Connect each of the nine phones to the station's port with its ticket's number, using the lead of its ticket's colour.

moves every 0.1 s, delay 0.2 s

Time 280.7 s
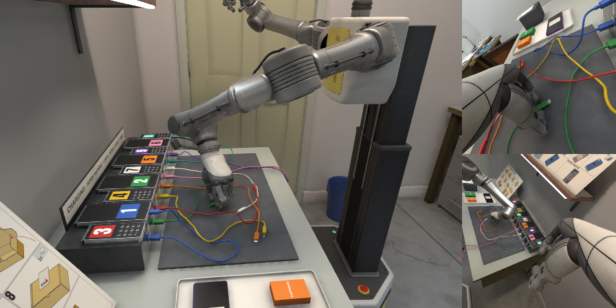C525 R506493571513598488429500430012t516531622i518571624m507547580r489544571e538498657 L489620425499600495448504585009t517467622i518431624m507453580r489456572e533527407

Lt501496500i501504500
L501500500i501504500
Lt501496500i501505500
Lt501496500i500504500
Lt501496500i500504500
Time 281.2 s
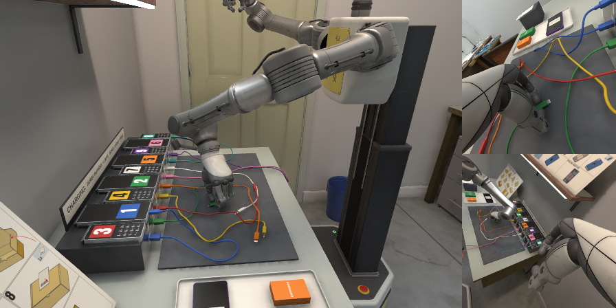C525 R506493571513598488429500430012t516531622i518571624m507547580r489544571e538498657 L489620425499600495448504585004t517464622i519435623m507453580r489456572e534527407

Lt499500500i500501500
Lt500492497i501509496m500500498r500500498
Lt501483493i503517491m500500496r500500497
Lt502477490i504522487r500500497
Lt502478490i504520487m500500497r500500497
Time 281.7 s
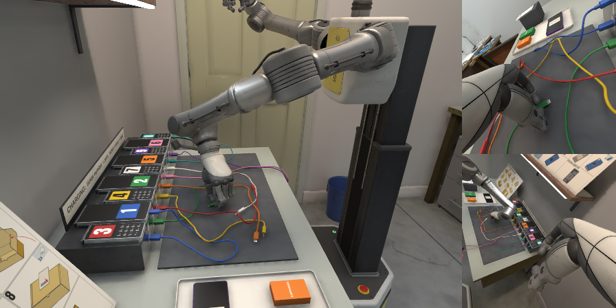C525 R506493571513598488429500430012t516531622i518571624m507547580r489544571e538498657 L489620425499600495448504585000t518462622i519438623m507453579r489456571e533527407

Lt502477489i504521487m500500497r500500497
L501500500t502477490m500500497r500500497
Lt502477490m500500497r500500497
L501499500t502477490m500500497r500499497
L501496500t502477490m500500497r500499497
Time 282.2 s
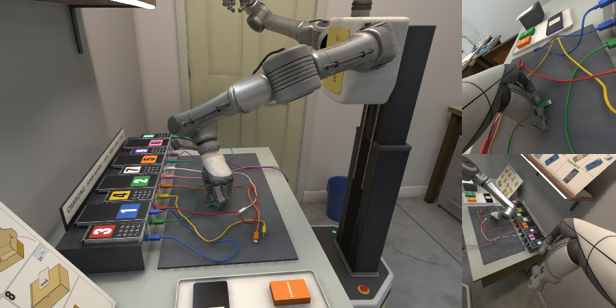C525 R506493571513598488429500430012t516531622i518571624m507547580r489544571e538498657 L489620426499600495448504585000t518461622i520439623m507453574r489456566e533527407

L501492500t502477490m500500497r500499497
L501486500t502478490m500499497
L501484501t502478490r500499498
L501489501t502478490m500499499
L501495500t502478490m500499499r500498499
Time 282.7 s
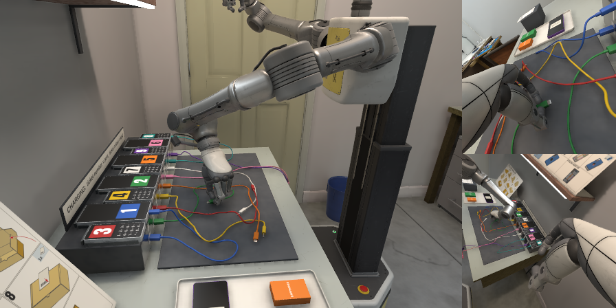C525 R506493571513598488429500430012t516531622i518571624m507547580r489544571e538498657 L489617425499600495448504585000t518460622i520438623m507453569r489455561e534525406

Lt502478489
Lt502478489
L501497500t502478489
L497487500500503500500t502478490
L491475501501507500500t502478490
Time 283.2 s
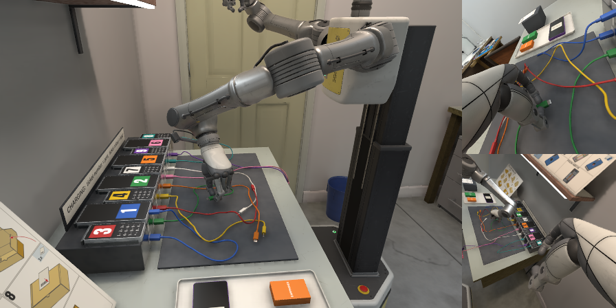C525 R506493571513598488429500430012t516531622i518571624m507547580r489544571e538498657 L489615425499600495448504585000t518460622i520438623m507451568r489453560e534523406

L484463502502510500500t502478490
L478457502502513500500t502477489
L467463502502515500500t503477489
L458477502502515500500t503478489
L458500502502513500500t503478489
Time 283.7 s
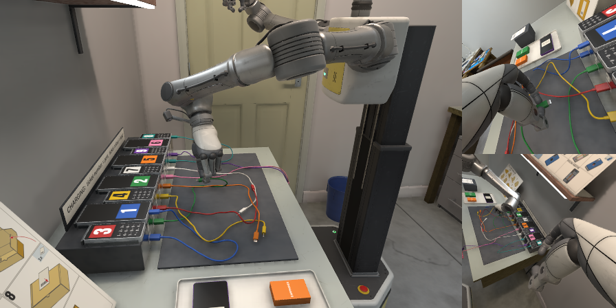C525 R506493571513598488429500430012t516531622i518571624m507547580r489544571e538498657 L481599426499600498463502593000t518460622i520438623m507451567r489453560e535515405

L463518502502511501500t503478489
L472521500t503477489
L480514499500502501500t503477489
L490506499t503477489
Lt503478489
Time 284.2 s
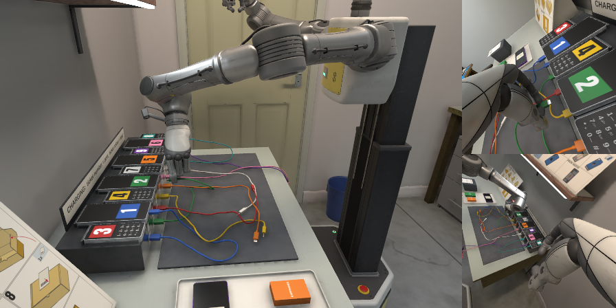C525 R506493571513598488429500430012t516531622i518571624m507547580r489544571e538498657 L461602427500600501480499598000t518460622i520438623m507451567r489453560e528516413

Lt503478489
L502500500500500501500t503477489
L501500500t503477489
L499500499t503477489
L497499499t503477489
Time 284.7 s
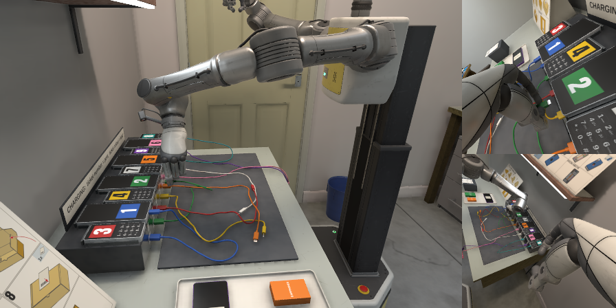C525 R506493571513598488429500430012t516531622i518571624m507547580r489544571e538498657 L460603426499600501480499598000t518460622i520438623m507451567r489453560e526518415

L497499499t503477489
L497499499501500501500t503477489
L497499500t503477489
L497499500t503477489
L497499500t503477489
